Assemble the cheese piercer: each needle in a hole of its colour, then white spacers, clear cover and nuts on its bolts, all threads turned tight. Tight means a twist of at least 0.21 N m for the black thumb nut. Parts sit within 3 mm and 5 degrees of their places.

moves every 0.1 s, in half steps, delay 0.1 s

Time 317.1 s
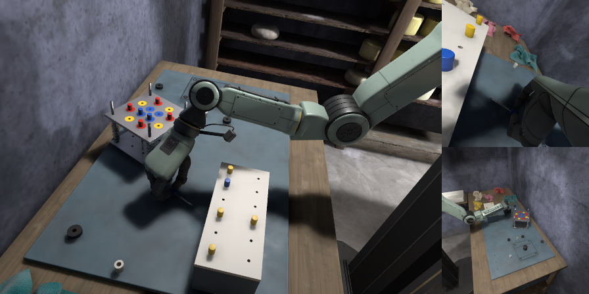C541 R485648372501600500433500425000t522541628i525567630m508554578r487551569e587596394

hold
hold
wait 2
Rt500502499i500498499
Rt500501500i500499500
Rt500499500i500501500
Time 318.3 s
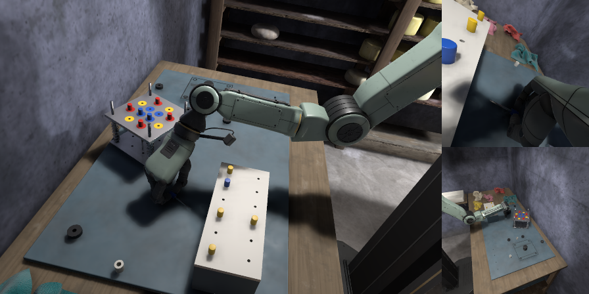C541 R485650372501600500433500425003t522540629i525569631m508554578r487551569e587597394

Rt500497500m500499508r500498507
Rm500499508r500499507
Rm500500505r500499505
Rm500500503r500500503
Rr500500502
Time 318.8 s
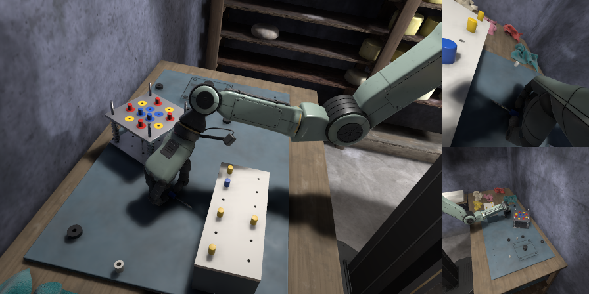C541 R485650372501600500433500425010t522535629i524577631m508552587r487549577e587597394

Rm500500501
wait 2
R500492500
R500478500
R500464500
R500454500
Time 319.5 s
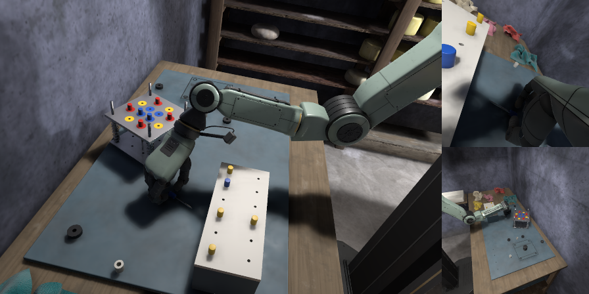C541 R485648372500600500433500425011t522535629i524577631m508552589r487549579e587597394

R500452500
R500460500500500500500
R500474500
R500488500
hold
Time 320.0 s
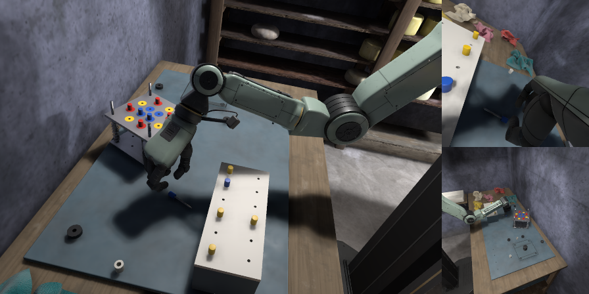C541 R485637372500600500433500426011t522535629i524577631m508552589r487549579e586596394

hold
R498516501500496500500i499501500
R498532501500492500500
R498540501500488500500
R498540501500488500500
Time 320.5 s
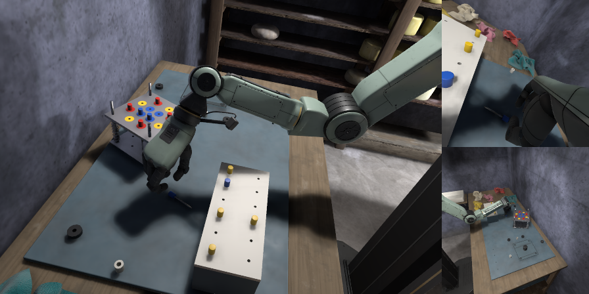C541 R485640372500600500436500423011t522535629i523578631m508552589r487549579e585595394

R500536500
R502532499
R502526499
R501518502
hold
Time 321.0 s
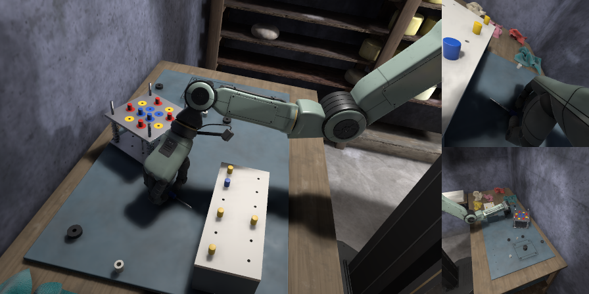C541 R485650372501600500440500420011t522535629i523578631m508552589r487549579e584595395

R500502500
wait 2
Rt500502500i500498500
Rt501505500i501495500
Ri501494500
Rt500503500i501494500
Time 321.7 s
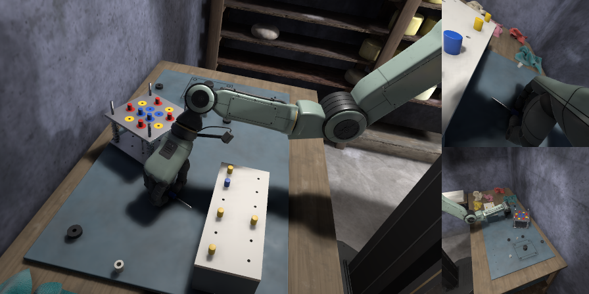C541 R485651372500600500440500420008t522537629i523576631m508552589r487549579e584595395

Ri501495500
Ri501495500
Rt500502500i500495500
Rt500499500i500499500
Rt500502499i500498498m500500499r500500499
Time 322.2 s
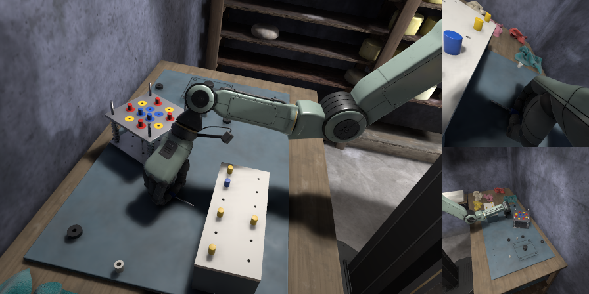C541 R485651372500600500440500420001t522540629i525568631m508552589r487549579e584595395

Rt500503498i500497497m500500496r500500496
R500498500
R500490500t501504499i501496499m500500496r500500496
R500482500m500500496r500500497
R500480500m500500496r500500497
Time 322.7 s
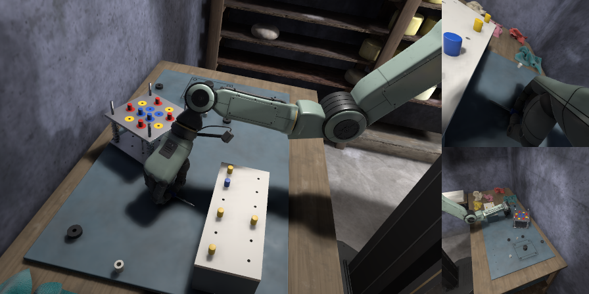C541 R485650372500600500440500420000t522541628i525567630m508553585r487549575e584595395

R500478500t500504498m500500496r500501497
R500470500m500500497r500501497
R500466500500502500500
R500474500500506500500m500501498r500501498
R502488499500510500500
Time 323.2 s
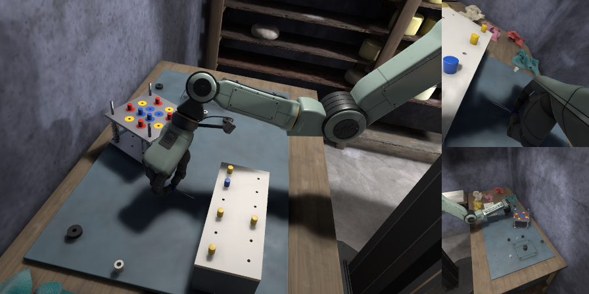C541 R485643372500600500439500421000t522541628i525567631m508553579r487550570e584595395

R502512499500510500500
R500532500500508500500
R500536500
R500528500500502500500
R502522499
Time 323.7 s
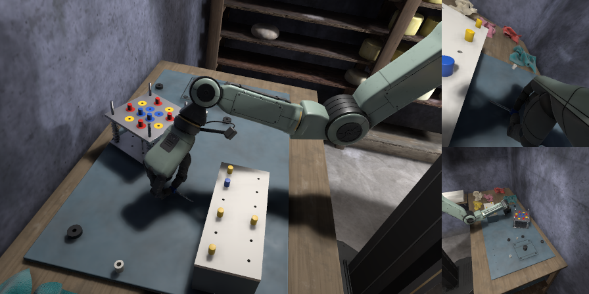C541 R485647372500600500434500425000t522541628i525567631m508554578r487551569e586596394

R502518499
R500510500
hold
hold
hold
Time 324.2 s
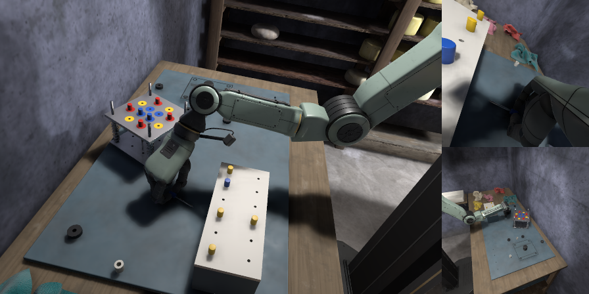C541 R485650372500600500433500426000t522541628i525567631m508554578r487551569e587597394

Rt500502499i500497498
Rt500501500i500499500
Rt500499500i500501500
hold
Rt500499500i500501500
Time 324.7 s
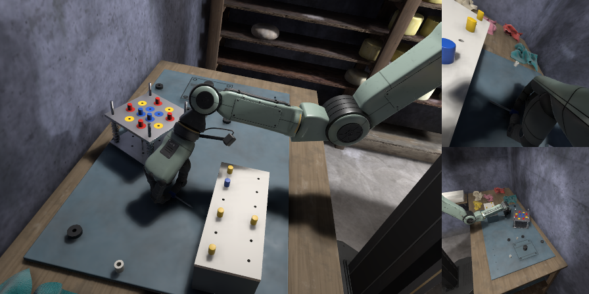C541 R485650372500600500433500426002t522540629i525568631m508554578r487551569e587597394

Rt500499500i500501500
Rt500497500i500503500
Rt500494500i499508499m500499503r500499503
Rm500499507r500499506
Rt500498500m500500507r500498507
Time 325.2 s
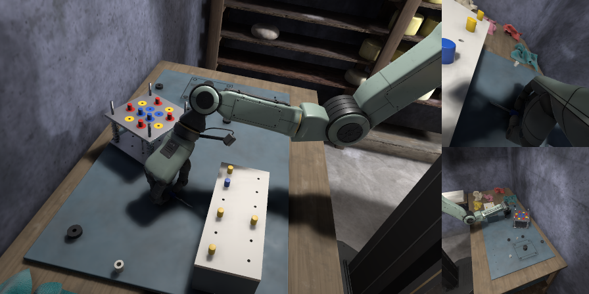C541 R485650372500600500433500426009t522535628i524574631m508553580r487550571e587597394

Rt500501500m499500507r500499506
Rm499500505r500499504
Rr500500503
hold
Rm500500501
hold
R500498500
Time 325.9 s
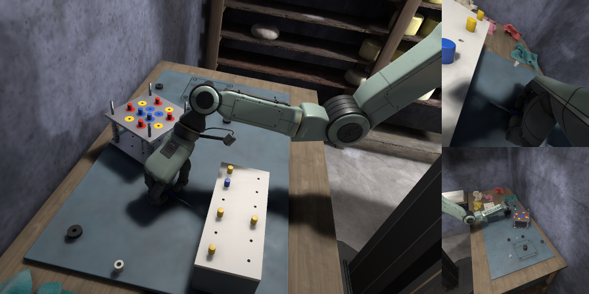C541 R485650372500600500433500426010t522535628i524577630m508552589r487548580e587597394

R500486500
R500470500
R500458500
R500452500
R501456502
